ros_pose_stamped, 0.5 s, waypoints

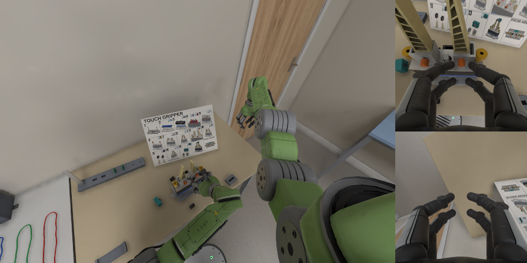R 662 -422 202, 0 0 -100, -1 100 0, 22, tips 18 -19 146, 18 19 147, -18 19 146, -18 -19 146. L 422 -92 120, 67 26 -69, 36 -93 0, 24, tips 18 20 147, 18 -20 147, -18 -16 146, -18 16 146. Base. Camera 112 -19 822, 66 -14 -74, -21 -98 0
right_pose: {position: {x: 0.6625, y: -0.4218, z: 0.2018}, orientation: {x: -0.003, y: 1.000, z: -0.002, w: 0.002}}
right_gripper: {position: 0.0219}
right_thumb: {thumb_x: 0.0184, thumb_y: -0.0191, thumb_z: 0.1465}
right_index: {index_x: 0.0184, index_y: 0.0188, index_z: 0.1467}
right_middle: {middle_x: -0.0184, middle_y: 0.0187, middle_z: 0.1462}
right_ring: {ring_x: -0.0184, ring_y: -0.0188, ring_z: 0.1462}
left_pose: {position: {x: 0.4220, y: -0.0918, z: 0.1197}, orientation: {x: -0.905, y: -0.167, z: -0.384, w: 0.074}}
left_gripper: {position: 0.0236}
left_thumb: {thumb_x: 0.0184, thumb_y: 0.0201, thumb_z: 0.1466}
left_index: {index_x: 0.0184, index_y: -0.0196, index_z: 0.1466}
left_middle: {middle_x: -0.0184, middle_y: -0.0164, middle_z: 0.1460}
left_ring: {ring_x: -0.0184, ring_y: 0.0164, ring_z: 0.1460}
base: {forward: 0.0000, left: 0.0000, turn_left: 0.000}

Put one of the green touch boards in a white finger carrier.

right_pose: {position: {x: 0.6616, y: -0.4221, z: 0.2026}, orientation: {x: -0.007, y: 1.000, z: -0.003, w: 0.002}}
right_gripper: {position: 0.0218}
right_index: {index_x: 0.0184, index_y: 0.0193, index_z: 0.1466}
right_middle: {middle_x: -0.0184, middle_y: 0.0188, middle_z: 0.1461}
right_ring: {ring_x: -0.0184, ring_y: -0.0189, ring_z: 0.1461}
left_pose: {position: {x: 0.4093, y: -0.0954, z: 0.1200}, orientation: {x: -0.904, y: -0.171, z: -0.385, w: 0.074}}
left_gripper: {position: 0.0224}
left_thumb: {thumb_x: 0.0184, thumb_y: 0.0184, thumb_z: 0.1466}
left_index: {index_x: 0.0184, index_y: -0.0182, index_z: 0.1466}
left_middle: {middle_x: -0.0184, middle_y: -0.0189, middle_z: 0.1467}
left_ring: {ring_x: -0.0184, ring_y: 0.0188, ring_z: 0.1467}
base: {forward: -0.0004, left: -0.0001, turn_left: 0.000}
